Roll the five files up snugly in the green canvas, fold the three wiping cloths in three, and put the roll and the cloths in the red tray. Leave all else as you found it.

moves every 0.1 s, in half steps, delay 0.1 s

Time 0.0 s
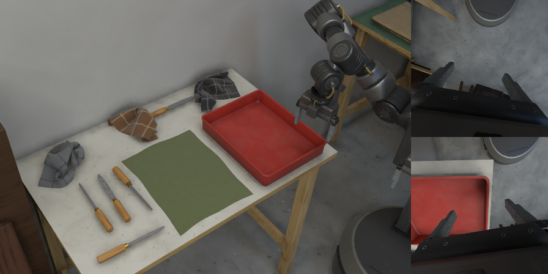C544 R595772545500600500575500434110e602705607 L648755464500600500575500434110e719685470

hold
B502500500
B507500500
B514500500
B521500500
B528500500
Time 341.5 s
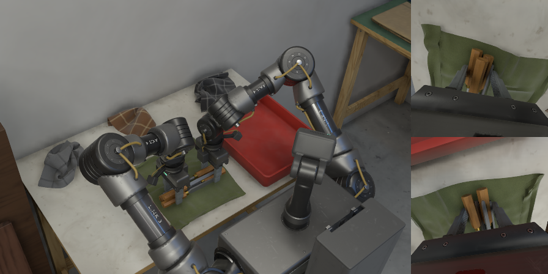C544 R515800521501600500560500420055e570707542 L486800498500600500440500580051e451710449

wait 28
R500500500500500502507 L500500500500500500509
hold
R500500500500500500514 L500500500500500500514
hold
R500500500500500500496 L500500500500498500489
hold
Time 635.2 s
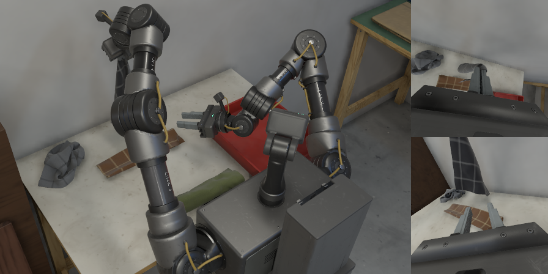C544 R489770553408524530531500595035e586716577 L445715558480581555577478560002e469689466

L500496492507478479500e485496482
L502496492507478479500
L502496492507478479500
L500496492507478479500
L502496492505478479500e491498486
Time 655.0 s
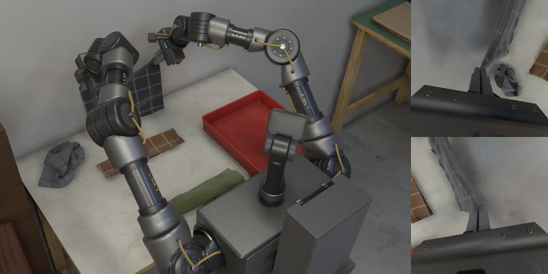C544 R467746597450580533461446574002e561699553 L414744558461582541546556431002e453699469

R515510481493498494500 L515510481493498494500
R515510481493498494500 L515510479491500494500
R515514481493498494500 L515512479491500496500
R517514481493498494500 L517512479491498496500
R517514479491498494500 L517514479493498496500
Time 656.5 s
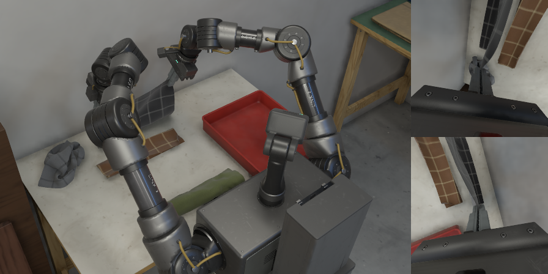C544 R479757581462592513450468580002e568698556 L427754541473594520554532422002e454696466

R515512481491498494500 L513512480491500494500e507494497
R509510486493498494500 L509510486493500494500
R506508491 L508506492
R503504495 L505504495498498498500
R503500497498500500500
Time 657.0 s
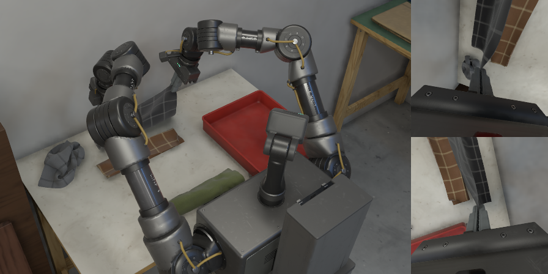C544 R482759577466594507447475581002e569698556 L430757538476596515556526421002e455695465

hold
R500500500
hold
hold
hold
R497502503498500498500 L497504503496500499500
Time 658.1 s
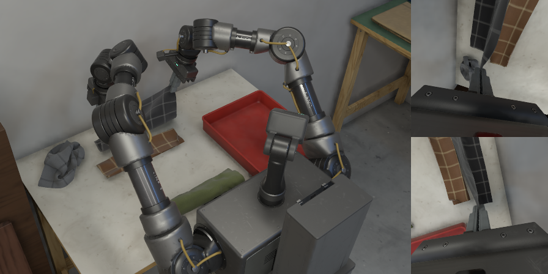C544 R480762579469595501445481581002e564700557 L428759540480597510557520421002e457698471

R486520517 L487522520
R486522517 L486522517
R486522517 L486522517
R487522520 L485522519
R487522520502500500500 L488522518
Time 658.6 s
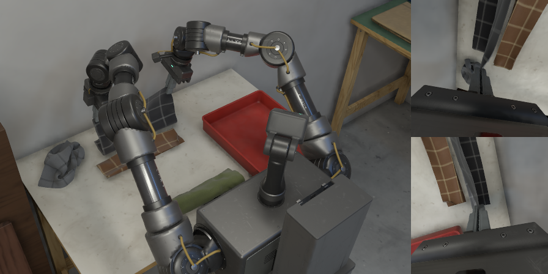C544 R477767584470595500444483581002e559705558 L424765544481598508557517420002e458704478

R486522517 L488522518502500502500
R486522515 L486522517
R486522517502500500500 L486522517
R487522520502500502500 L485522519504500501500
R487522520503502503500 L487522520
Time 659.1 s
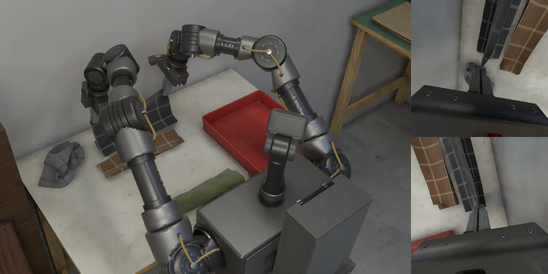C544 R473773588470595501444482581002e554709559 L421770549480598508557518420002e458709483

R486522517503502503500 L486522517505500503500
R486522515505502503500 L488522518505500505500
R486524517507502506500 L486522517509500506500
R488522518508502508500 L488522518509502506500
R488522518510502508500 L488522518511502507500
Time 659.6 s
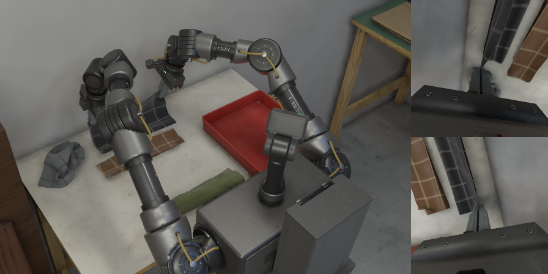C544 R470779593467594505446477581002e552713561 L417776554478597513557524421002e455713484

R488522518510504508500 L488522518511502507500e468516489
R488520516511504507500 L486520515513500507500e464518488
R489518514509502506500 L487520513511500507500e470512487
R492514510507502506500 L492514510509502504500
R494510507505502505500 L496508509507502504500
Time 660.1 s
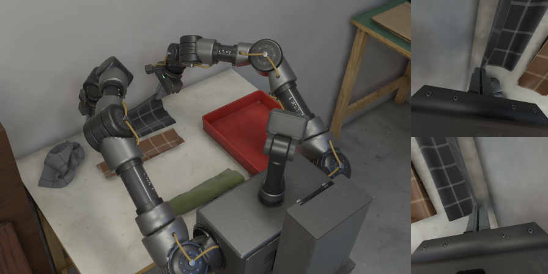C544 R467784597462591514450467580002e554716564 L414782558472594522554534423002e447716481

R497504503
L498502502
R500500500502500500500
R500500500
hold
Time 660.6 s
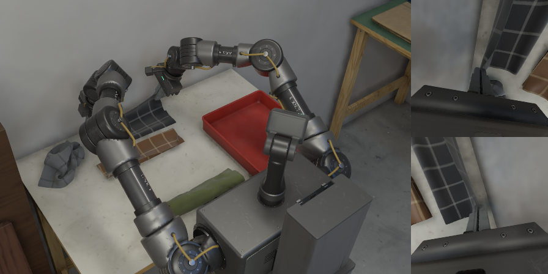C544 R466786598460590516451464580002e554717565 L413783559471592525553537424002e445716480

hold
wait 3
R503502497502500500500 L503502495502500500500
R508506492504502501500 L507506489503500503500
R511508486505502503500 L512510484505500503500
R513512480507502504500 L516514483505502503500
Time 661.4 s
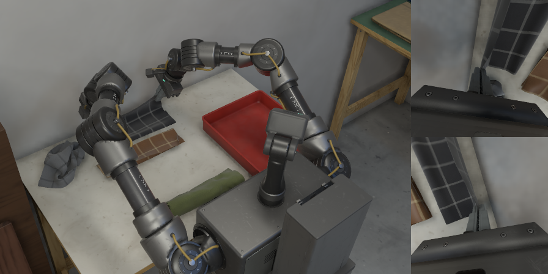C544 R467786597459589518452462579002e555717566 L414784558470592527553539424002e443716478

R515514479509502504500 L517516479507502506500
R515516479510502502500 L517518477509500506500
R515514479510502502500 L517518477509500506500
R517514479510502502500 L517518477507500506500
R517514481509502504500 L515518477507502506500
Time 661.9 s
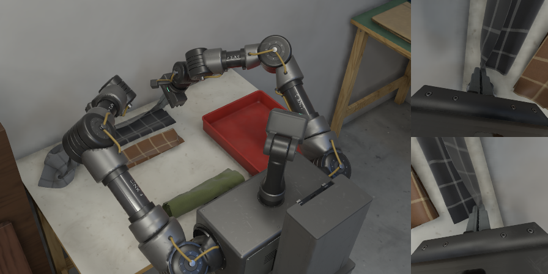C544 R470790592457586526455454576002e560715568 L418789552466588533550547427002e437714470

R515516481509502504500 L517518477509502506500
R515516479509502504500 L517518477509500504500
R515514479510502502500 L517518477509500504500
R514512483508502502500 L513518478509500504500
R512512484505500503500 L512516482507502504500
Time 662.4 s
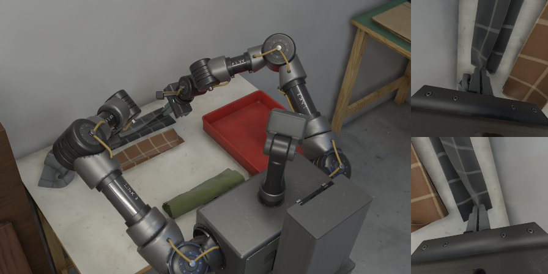C544 R474794588455583533457447573002e563714568 L422793547462584539547554430002e432714465

R509510488505500503500 L509514486505500503500
R506506491 L508510490503500503500
R503502497502502500500
hold
L500500500
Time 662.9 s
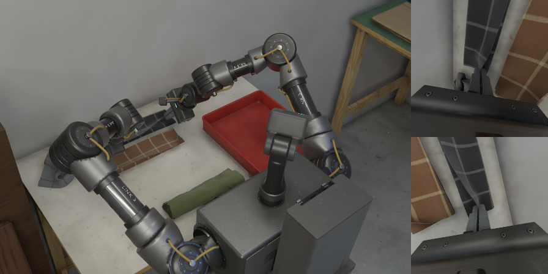C544 R476796585454581537459444572002e563714568 L424796544460581543545558433002e430715463

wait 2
L502498500502500500500
R502500498502500500514 L502498498502500500510
R503500495502500500510 L503498497
R506498493500500500516 L503498495500500500516
R503496495 L504498493
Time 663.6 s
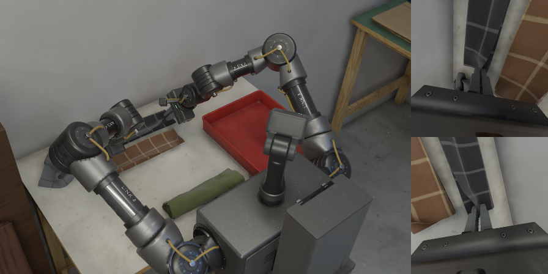C544 R476796585454581537459443571013e563714568 L425796544460581544545559433003e430715463

R505496495 L504498493
R503498495 L503496495
R503496495 L503494495
R503494495 L506494493
R506492493 L508492490
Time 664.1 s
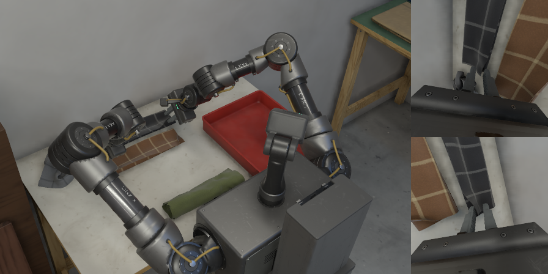C544 R477795583454581537459444572018e564713568 L426795542460581544545559433018e430714462

R508488490 L511488486
R511486486 L512484484
R512484484 L514484483
R512482484500500500505 L512482484500500500505
R512480484 L509482488
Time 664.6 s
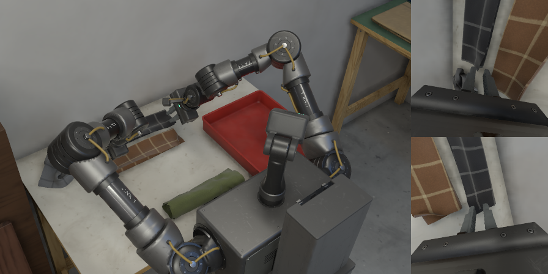C544 R480792580454581537459444572018e566710567 L428792539460581544545559433018e431711459

R512480484500500500503 L506480491500500500503
R512478484 L503480495
R512476484498500502500e517480487 L498478498500498498500
R514474485495500503500 L497478497501496496500
R514470485493500505503 L493476496501492494503
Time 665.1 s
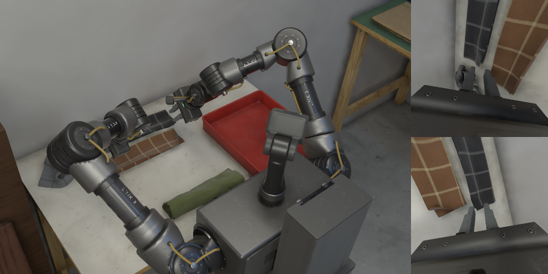C544 R482787577454581537459444572021e569706564 L430787537460581544546559433021e432708456

R516468483490500506500 L487474493502488492500
R516466483487500511506 L481472492503484488506
R518464484484502515500 L476470490505482485500
R520462486482502516500 L471470491506478483500
R517464487480502516500 L467472493506476481500e492496480
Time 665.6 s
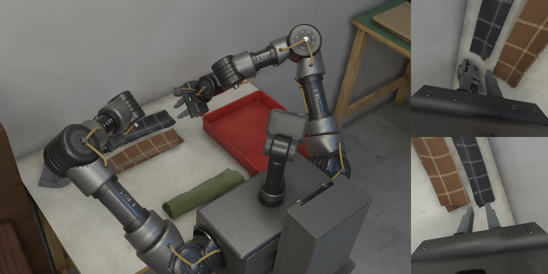C544 R487779572447580530464448577027e580704566 L426780535463583541558556441027e431707452

R517466489478502518505 L466474496506474481505
R514468491478502518500 L464478498507474479500
R512472492480502518500 L464482498506476481500
R510476494480502516500 L464484498506478483500
R509480498483500513503 L469486499505480487503
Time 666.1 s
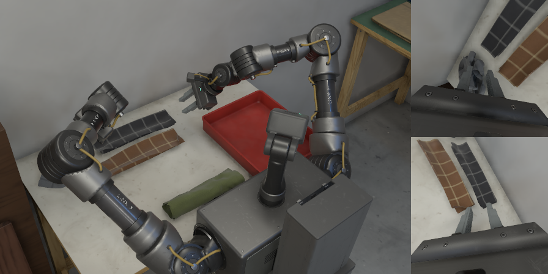C544 R491770570436575517473458586032e595707571 L417774534469587539578547458032e428707447

R506484499488500510500 L477490501503486488500
R504490499492500506500 L485494501502492492500
hold
R500498500500500502500 L498498500500498500500
hold
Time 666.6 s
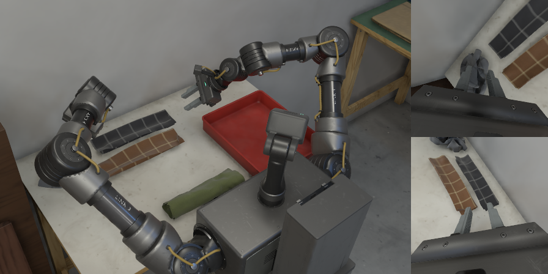C544 R492767569430571510476464590035e601711574 L412772534472588538586540469035e427708447

R500500500
L500500500
L498500502502494500500
L497500503502486500500
L496502507500476500500
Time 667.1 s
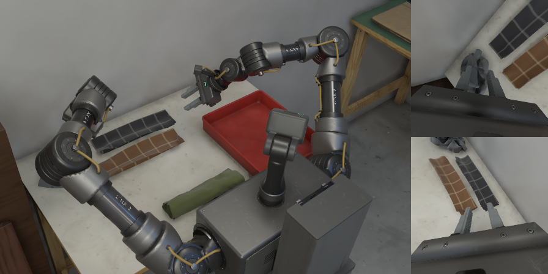C544 R492767569430571510477464590035e601711574 L412772534471588537586541470035e427708447

L496502509500468498503
L493504511502464498500
L491506512502462500500
L491508512502462500495e535492545
L493510513500462500494e541490546
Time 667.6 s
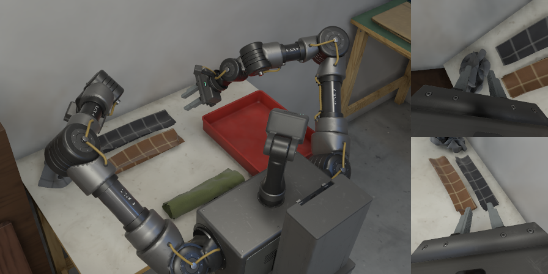C544 R492767569430571510477464590035e601711574 L410772537463588530592540495038e431708456

L493510515502462502500e539496548
L491512514502462502495e533508553
L488516516502464500500e535510553
L486520515502462500500e541512556
L486520517502462502500
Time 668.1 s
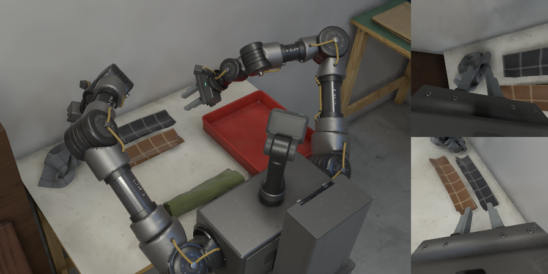C544 R492767569430571510477464590035e601711574 L408776540455588517588540526031e441708468

L486522517500462502500
L482528515497466503500
L477534511494470507503
L476532505492476508500
L479528503492480506500
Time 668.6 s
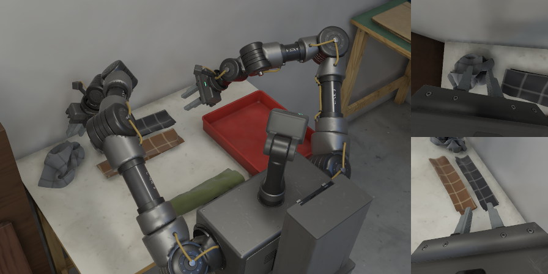C544 R492767569430571510477464590035e601711574 L403782544450587500575543551031e450717484

L484522500493486505495
L487518501495492505500
hold
L498504500500498502505
hold
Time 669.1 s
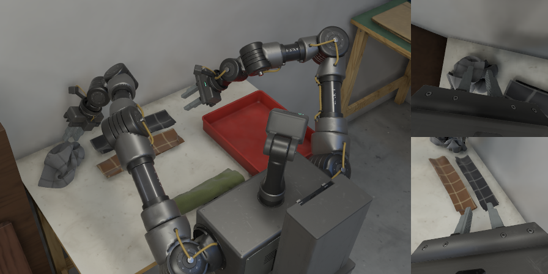C544 R492767569430571510477464590035e601711574 L399788545447584490567549557029e455727494

hold
hold
L500498500
hold
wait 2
L498504500502502502500
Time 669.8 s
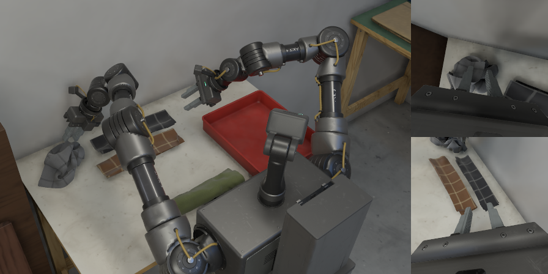C544 R492767569430571510477464590035e601711574 L399788545447584490566549557029e456727494

L496506499503504505500
L495510497505504505500
L495512497505506505500
L494514499505506505500
L494514499505504505500
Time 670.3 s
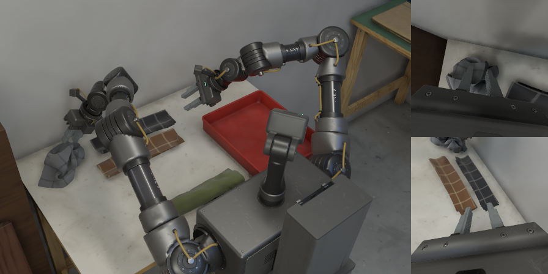C544 R492767569430571510477464590035e601711574 L398790544444582494566550556029e451725490

L492514498
L490514498
L488514497
L490512500
L494510501
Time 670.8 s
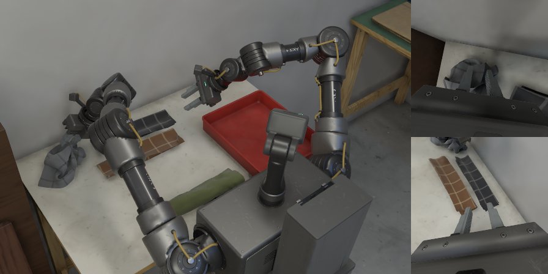C544 R492767569430571510477464590035e601711574 L396793544442581497566550556029e448725488

L496506501
L498504500
hold
L500500500500500500491
hold
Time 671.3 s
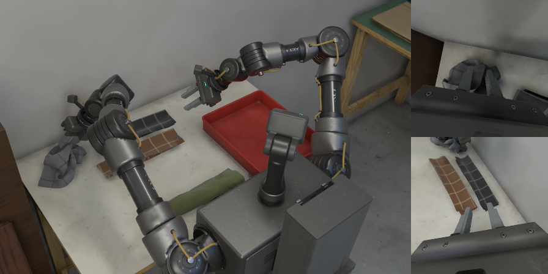C544 R492767569430571510477464590035e601711574 L395795544442581497566550556029e447726488

hold
hold
L500500498500500500490
hold
hold
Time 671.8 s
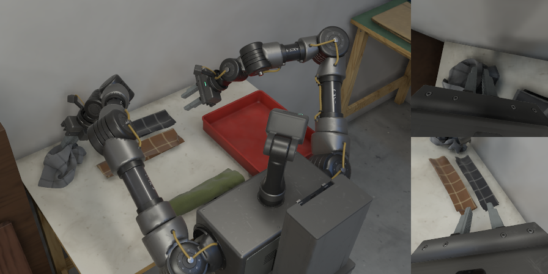C544 R492767569430571510477464590035e601711574 L395795544442581497566550556009e447726488

hold
L500500500500500500495
L500500500500500500495
hold
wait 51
L499490496502504500500
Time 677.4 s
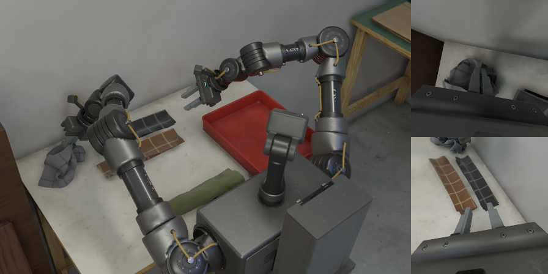C544 R492767569430571510477464590035e601711574 L395795544442581497566550556003e447726488

L497478493504506499500
L497462487509510498500
L497454485513512497500
L498446481515514497500
L500444482515514497500
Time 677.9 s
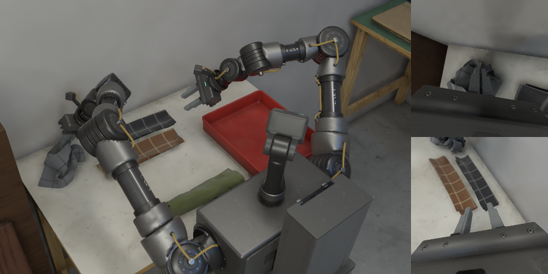C544 R492767569430571510477464590035e601711574 L395788542442582505570546554003e443719480

L500442482513510497500
L500442484513508495500
L501442486513506495500
L502442484513504495500
L502440484515504497500
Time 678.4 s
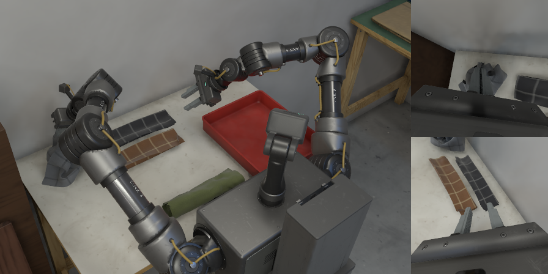C544 R492767569430571510477464590035e601711574 L395774538446582520576537553003e436709464

L502440484515504497500
L502438484515504495500e495472448
L502436484515502495500
L502434484515502495500
L504434484515502495500
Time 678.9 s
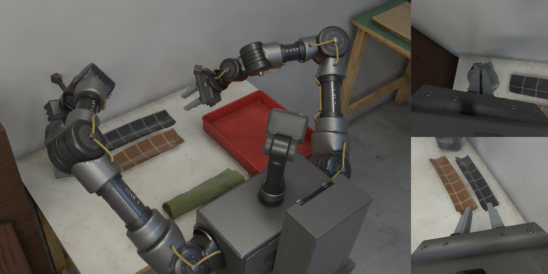C544 R492767569430571510477464590035e601711574 L395758534449580532579528555003e435702450

L505432485515502495500
L508432483515502497500
L510430484515502497500
L512430484515500497500
L515430487513500497500
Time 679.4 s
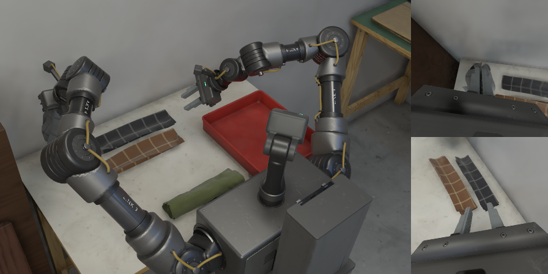C544 R492767569430571510477464590035e601711574 L396743530452577543580518557003e434698439

L520434492513500497500
L524436495513500497500
L526436495511500496500e524476483
L530438496511500498500
L533440499509500498500
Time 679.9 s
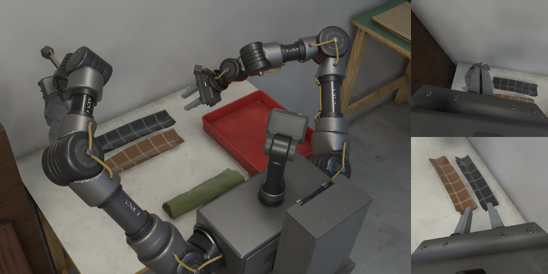C544 R492767569430571510477464590035e601711574 L401726527454572552581509558003e438693433

L539446501509502498500
L543454501507502495500
L549464499505500495500
L553472500503500495500
L552480504
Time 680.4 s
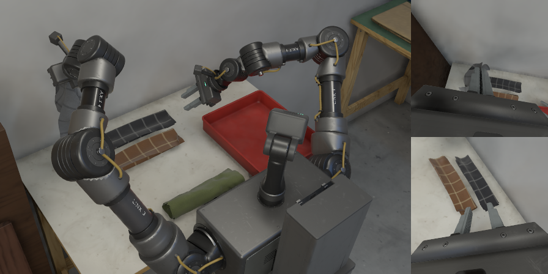C544 R492767569430571510477464590035e601711574 L412711527457570557581502558003e444688431

L552486506501500496500
L550488507501500496500
L550490507e531484501
L548490507500502498500e537480498
L546492506499500496500e534484502
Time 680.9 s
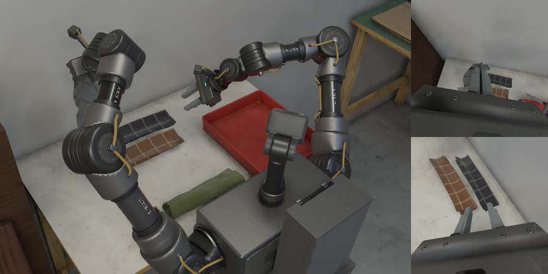C544 R492767569430571510477464590035e601711574 L425708529459570558581499558003e451684432

L545494508499500496500
L543494510499500496500
L541496507
L539496507498500498500
L539498507497500497500
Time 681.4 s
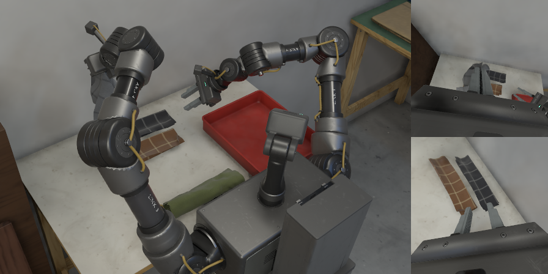C544 R492767569430571510477464590035e601711574 L436706531461572558581497558003e458681434

L537498508
L533498507
L530500505498500498500e526490504
L522500503e527490500
L516498502498500500500e522492501
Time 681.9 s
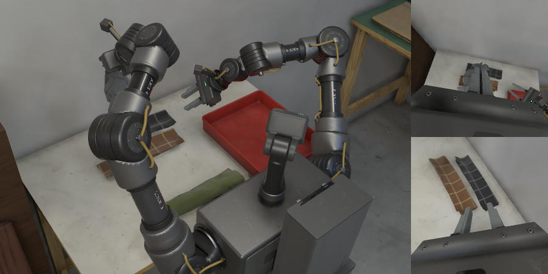C544 R492767569430571510477464590035e601711574 L445706532463574556581497558003e464679437

L508500502e510496500
hold
L500500500
hold
hold
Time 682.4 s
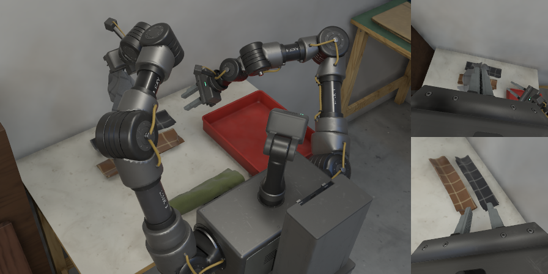C544 R492767569430571510477464590035e601711574 L447706533463574556581497558003e467678437

hold
hold
hold
hold
hold
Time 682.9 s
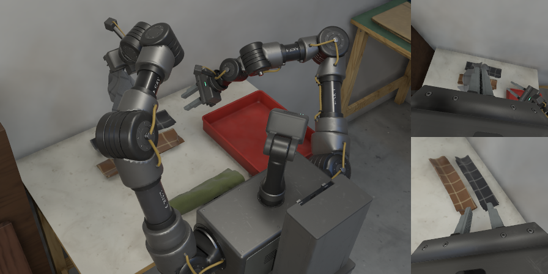C544 R492767569430571510477464590035e601711574 L447705533463574556581497558003e467678437

hold
hold
hold
hold
hold
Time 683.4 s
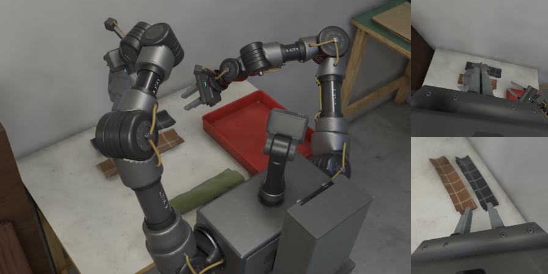C544 R492767569430571510477464590035e601711574 L447705533463574556581497558003e467678437

hold
hold
hold
hold
hold
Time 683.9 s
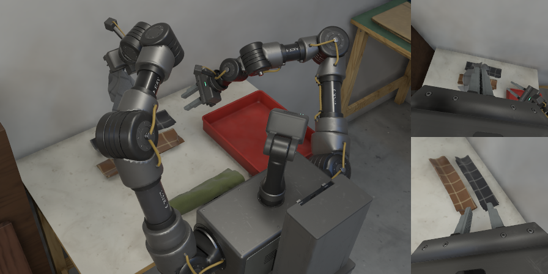C544 R492767569430571510477464590035e601711574 L447705533463574556581497558003e467678437

hold
hold
hold
hold
hold
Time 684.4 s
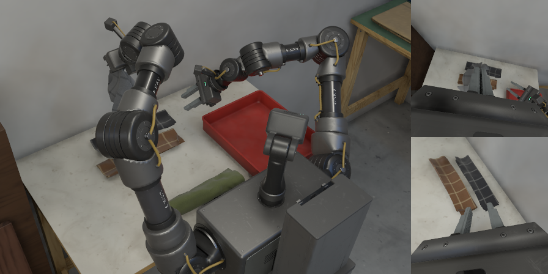C544 R492767569430571510477464590035e601711574 L447705533463574556581497558003e467678437

hold
hold
hold
hold
R500498498498500502500 L500500500501496494500
R501496494495500505500 L502502500503492488500
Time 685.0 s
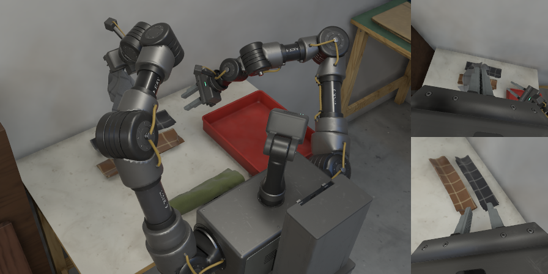C544 R492767569430571510477464590035e601711574 L447705533463574556581497558003e467678437

R502494490493500511500 L502502500506488483500
R503494488491498514500e525516508 L504502501507484479500
R503492488490498516500e528518510 L504502499510480476500
R503492486490498516504e526522512 L504504499508478473500e492502500
R503492486490498516500e526528514 L502504498508476473500
